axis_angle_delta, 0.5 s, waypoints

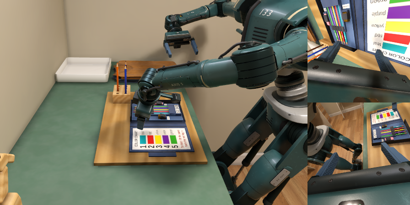R 325 -251 197, -18 87 -46, 98 16 -8, 110. L 504 110 80, 5 -60 -80, 32 77 -56, 91. Base. Camera 546 1025 545, -7 -91 -42, -100 6 3

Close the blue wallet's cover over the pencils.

right position: 0.0 0.0 0.0; rotation: 0.44 0.88 0.19 0.4
left position: -2.2 6.0 0.7; rotation: 0.49 -0.39 -0.78 32.9; gripper: 10.2
base: 0.0 0.0 0.0
